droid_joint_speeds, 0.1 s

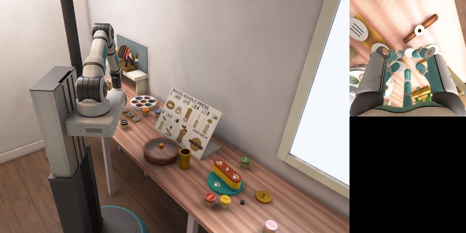R joints -92 56 90 2 35 -40, 36 565 72, -2 -3 -100, -64 77 -1, 42, tips 0 -29 147, 28 -9 147, 17 23 147, -17 23 146, -27 -9 147. Torso joints 860. Base. Camera 427 -1064 1004, 0 85 -52, 100 2 4

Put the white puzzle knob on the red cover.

[-0.02, 0.22, -0.06, -0.01, -0.20, -0.20, 0.74, 0.000, 0.000, 0.000, 0.000, 0.000, 0.000, 0.000, 0.000, 0.000, 0.000, 0.000, 0.000, 0.000, 0.000, 0.000, 0.000, 0.000, 0.000, 0.00]
